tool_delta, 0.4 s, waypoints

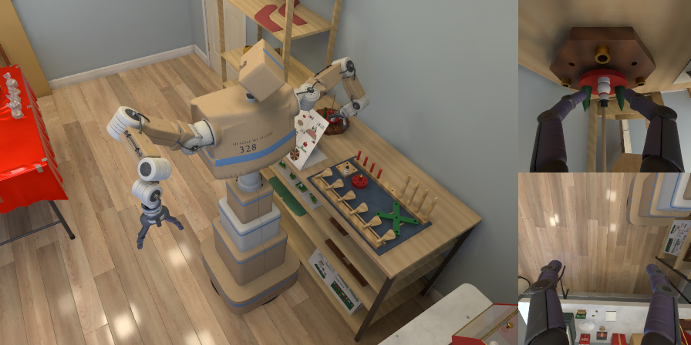R -317 1072 729, 0 100 0, 85 0 52, 126, tips 0 -74 146, 0 74 147. L 464 1317 1728, -14 74 65, -98 1 -22, 55, tips 0 36 146, 0 -35 146. Base. Camera 1417, 1 72 70, 100 -2 0

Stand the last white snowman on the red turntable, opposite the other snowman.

R500500500 L501500498500500500499t500501500i500500500
